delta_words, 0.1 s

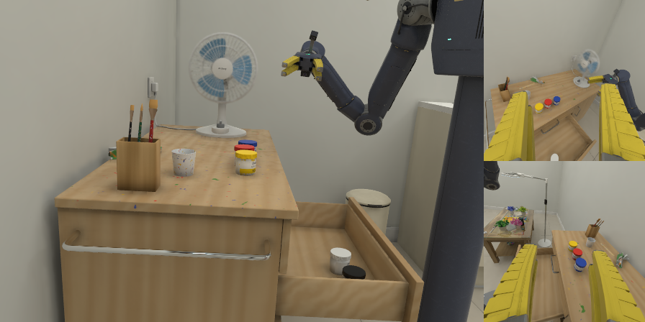R 194 9 1290, -27 26 -93, -96 -7 26, 89. L 287 -188 931, -73 25 63, 57 -29 77, 110. Camera 1060, 1 24 97, 100 -5 0

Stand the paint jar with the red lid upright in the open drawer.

R left 30 down 29 near 31 tipaway 6 tipright 2 close 1
